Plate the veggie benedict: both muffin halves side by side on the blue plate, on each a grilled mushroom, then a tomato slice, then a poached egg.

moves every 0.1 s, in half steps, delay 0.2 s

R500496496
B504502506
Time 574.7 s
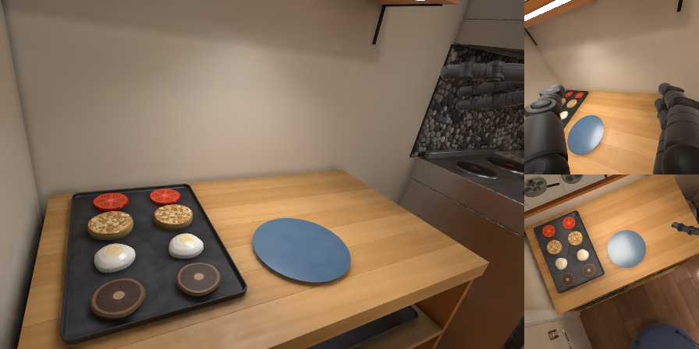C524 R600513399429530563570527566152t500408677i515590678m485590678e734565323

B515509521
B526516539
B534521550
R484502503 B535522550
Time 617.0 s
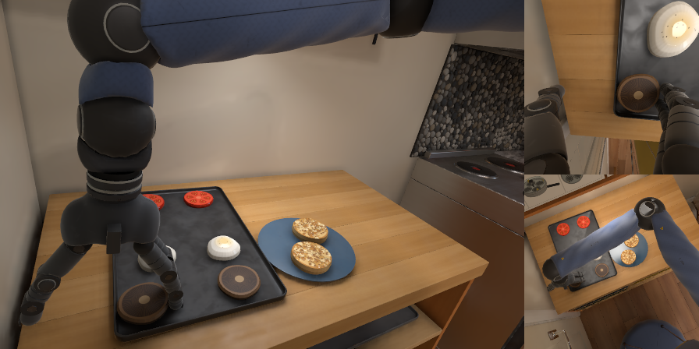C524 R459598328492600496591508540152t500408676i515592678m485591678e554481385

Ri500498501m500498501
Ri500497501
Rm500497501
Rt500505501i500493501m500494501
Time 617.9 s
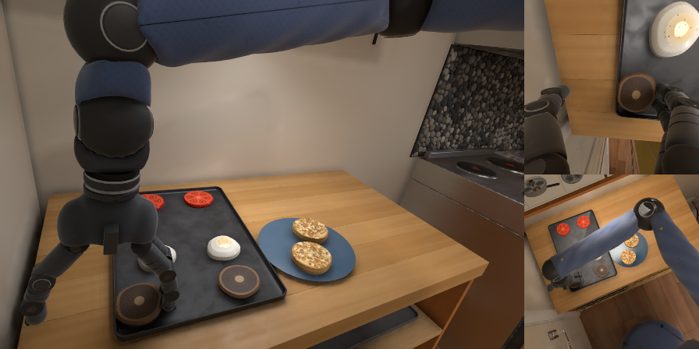C524 R458597327491599496591510540138t500421677i515581677m485581677e556482386

R516496503495500512500t500505500i500486501m500486501
R516496505495500512500t500505500i500486501m500486501
R516496505495500512500t500506500i500487501m500486501
R516498505495500512500t500507500i500487500m500487500
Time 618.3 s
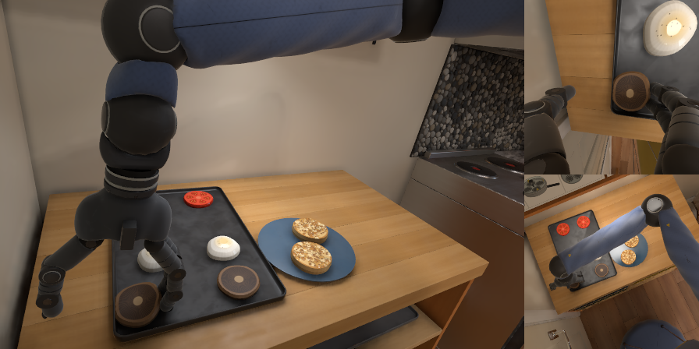C524 R461596328486599494590516540120t500427677i515570678m485570677e562482389

R516498503493500514500t500508500i500488500m500487500
R516502503493500514500t500508500i500488500m500488500
R514508505493500516500t500508500i500488497m500487497
R510516503493500516500t500508500i500487492m500487492
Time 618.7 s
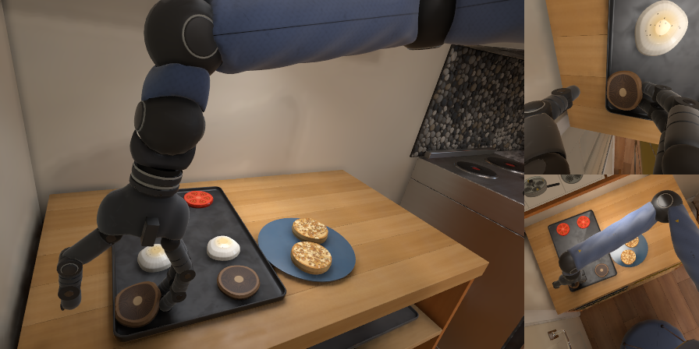C524 R464595330479597490589523539099t500435677i515557678m485557678e571484394

R508524500493498516500t500509500i500486487m500487487
R504522500495500514500t500509500i500488486m500489486
R504512498495500510500t500512493i500496492m500496492
R500502496496500508500t500512488i500497495m500497495
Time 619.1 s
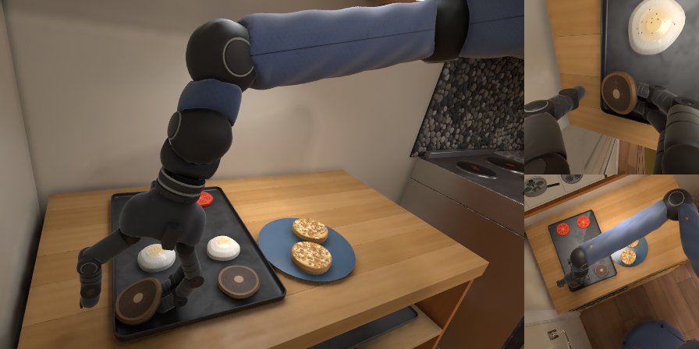C524 R467599331469594486586534538068t500447677i515538667m485537667e583491398

R496494494498500506500t500512484
R494492494498500508500t500509493
R494492496497500510500t500500503i500498500m500498500
R494492498495500512500t500498502i500499500m500500501
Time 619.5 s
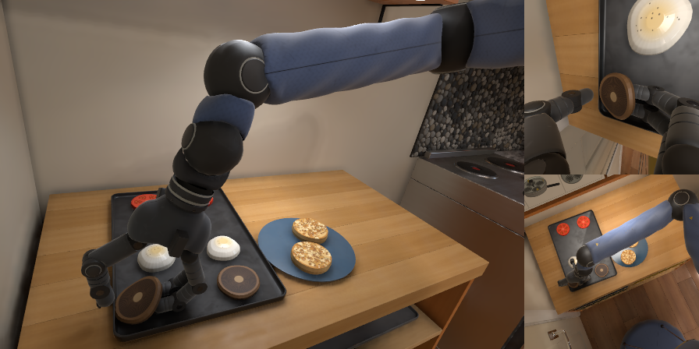C524 R466599330464592484584539537048t500463663i515534660m485533660e587493399

R496488496493500516500t500501495i500500501m500500501
R498488494491500518500t500501497i500499500m500499500
R498488496491500518500t500501497i500501500m500500499
R498492498495500512500t500501499i500498499m500498499
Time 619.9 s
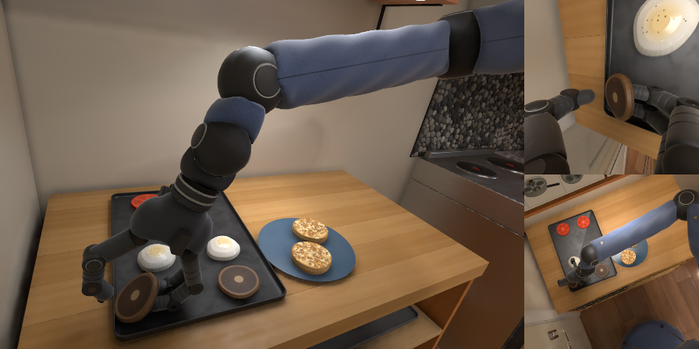C524 R465598330456588481580548536047t500464662i515533660m485533661e595496401

Rt500502497i500501500m500501500
R498498494i500501500
Ri500501500m500501500
hold
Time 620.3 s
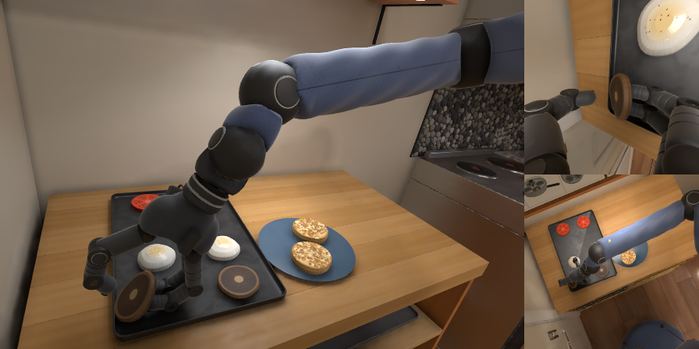C524 R465596330450584478577554534045t500465659i515533660m485533660e599498401

hold
R504500500498500506500t500510500i500492500m500491500
R508500500495500512500t500514500i500488500m500488500
R510500501491500520500i500488500m500488500
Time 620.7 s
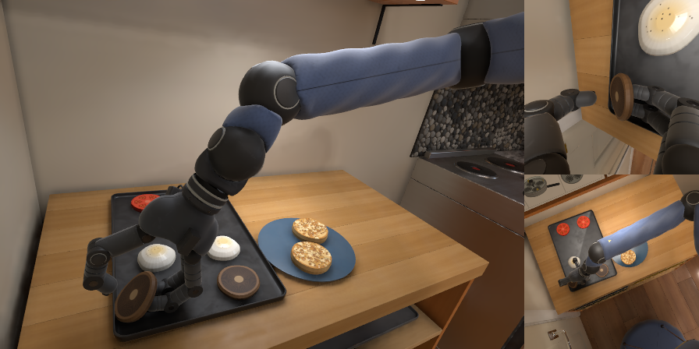C524 R465596330450584478577554534045t500466659i515534660m485533660e599498401

R508498500491500522500t500508500i500488500m500488500
R506500502493500516500t500506500i500495500m500495500
R504500500t500505500i500495500m500495500
Rt500495499i500499499m500499499
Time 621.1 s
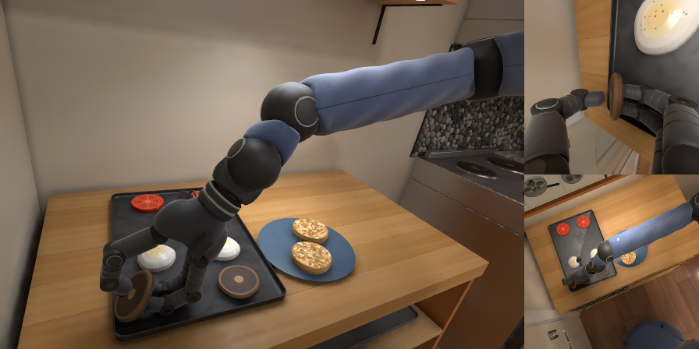C524 R466597330441577474570564531019t500479659i515521660m485521660e610503402

Rt500496499i500497499m500497499
Rt500499500i500499500m500499500
Rt500503500i500499500m500499500
hold
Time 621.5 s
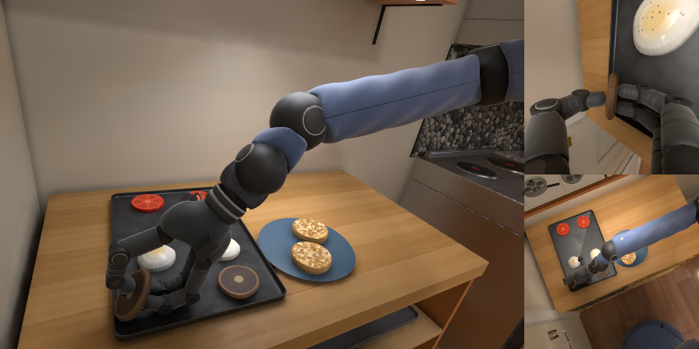C524 R466597331439575473568567530015t500479658i515517660m485516660e613505402

Rt500504500i500496500m500496500
Rt500505500i500495500m500495500
R500494496m500495500
R500492498500500502500t500504500i500495500m500495500
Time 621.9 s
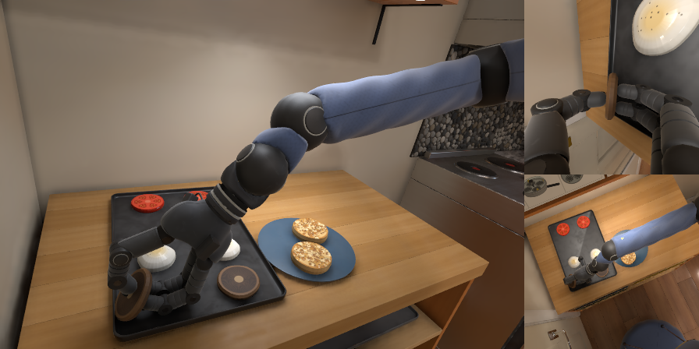C524 R467597331439574473568567530010t500483658i515515660m485515660e613505402

R502488498500500504500t500504500i500494500m500494500
R504480498498500504500t500500499m500494499
R504470498498500506500i500493499m500493499
R504464500t500500499i500493499m500493499e518484507
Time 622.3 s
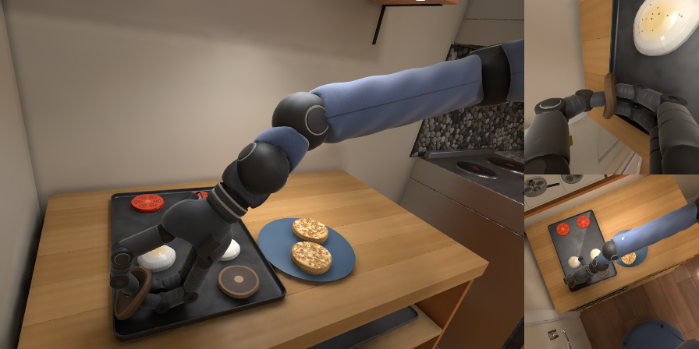C524 R467596331438574473567568530004t500485659i515512661m485512661e615505402

R504462500498500504500i500493498m500493498e518482507
R517468511t500504499i500497498m500497498e532482508
R537478528500504502500t500505498
R558484545500508500500i500498498m500498498
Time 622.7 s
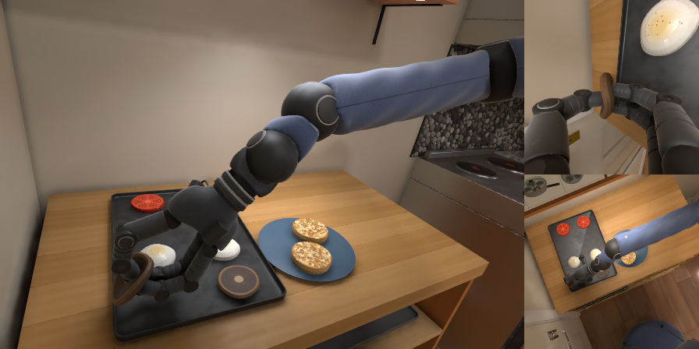C524 R468588331436571471565571528002t500482660i515507662m485507662e620501404

R573486552500510500500m500497498
R579490558500514500500
R579492560500514500500e602480500
R577494560500514500500e600480496
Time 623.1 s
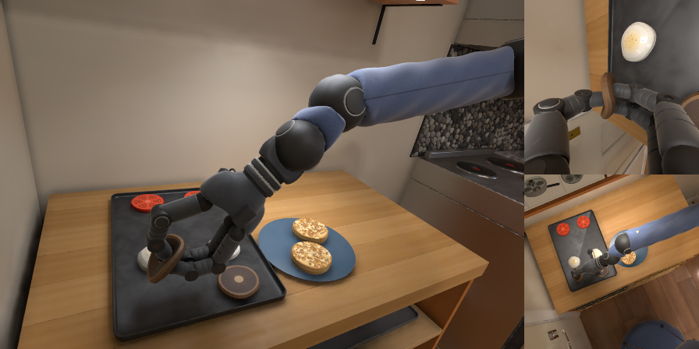C524 R479586340434571475566570525002t500484659i515508661m485508661e633499405

R577494562500514500500e601480492
R579496560500516500500e601480488
R579494560500516500500e599480483
R579494560500516500500e599476481
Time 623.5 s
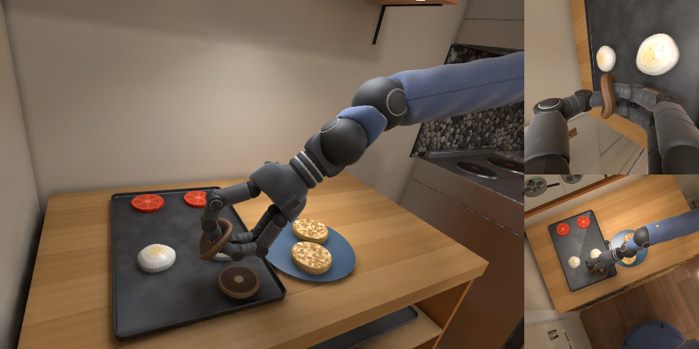C524 R495585354432571482569571518001t500484659i515508661m485508661e654495404

R579494560500514500500e593476477
R579494562500514500500e594472475
R579494560500516500500
R579496560500516500500
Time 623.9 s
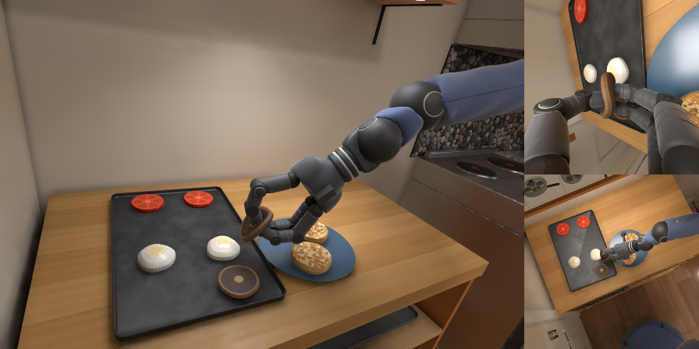C524 R514584369430571491570571509001t500484659i515508661m485507661e678488399

R577496558500514500500
R573496556500512500500
R563498550500512500500
R550500537500512500500
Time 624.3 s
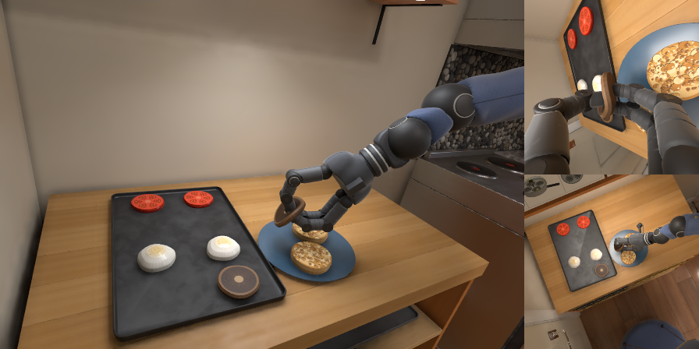C524 R529584381429571497571571502001t500484659i515508661m485507661e692485394

R535500524502508500500
R519498513502504500500
hold
R500498498
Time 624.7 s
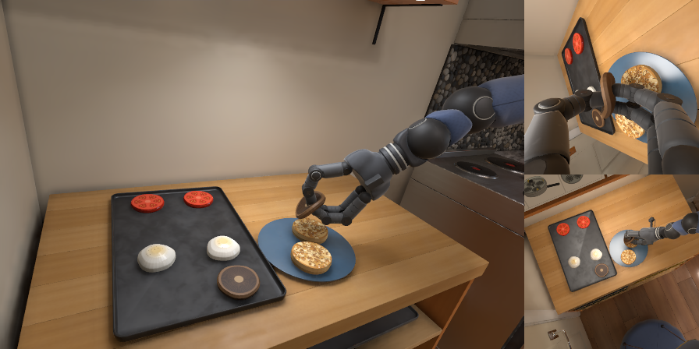C524 R540584390429571503571571497001t500484659i515508661m485507661e702481389

hold
hold
R502508498
R502520498
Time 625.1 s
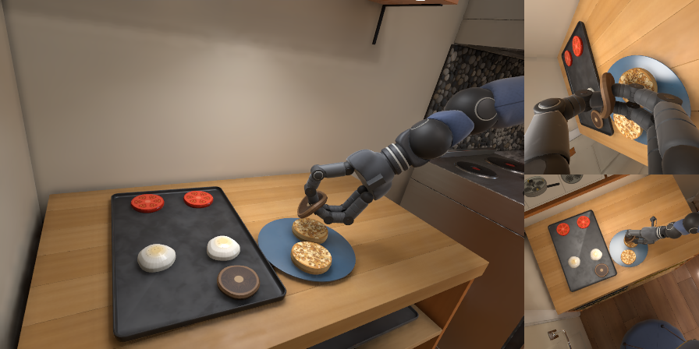C524 R541584391429571504571571497001t500484659i515508661m485507661e703481389

R502526498
R502522498
R502514498
R502506498
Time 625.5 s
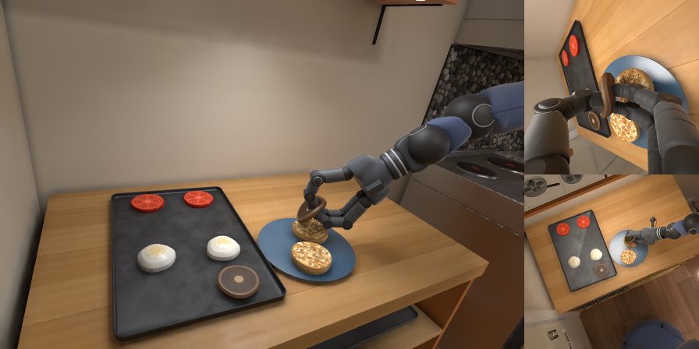C524 R541588391429571503571571497001t500484659i515508661m485507661e702482389

hold
hold
hold
hold
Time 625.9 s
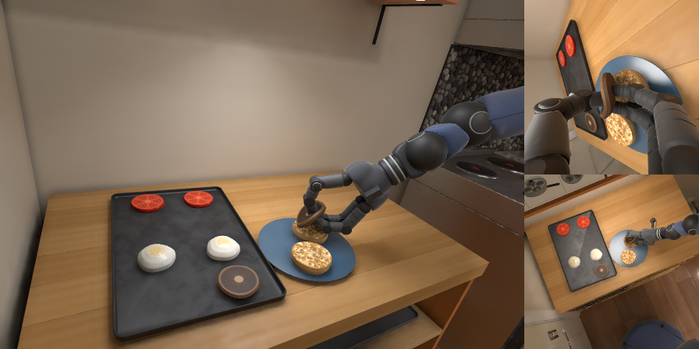C524 R541591392429571504571571496001t500484659i515508661m485507661e702483389

R490482497498500492500t500501501i500500501m500500501
R484466497499500484500t500488510i500515509m500515509
R490458495499500474500t500472516i500531513m500531513e463480524
R504464496498500468500t500467514i500535513m500535513
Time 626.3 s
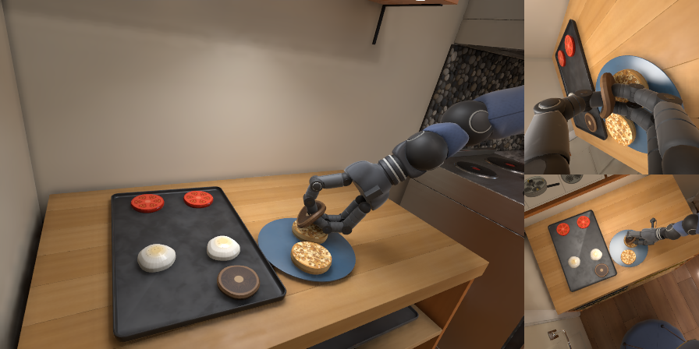C524 R540589391432573503573568496003t500483660i515509662m485508662e699482391

R506480498498500462500i500526507m500526507
R502498498498500462500i500517504m500517504
R498506498499500474500
Rt500498499m500505501
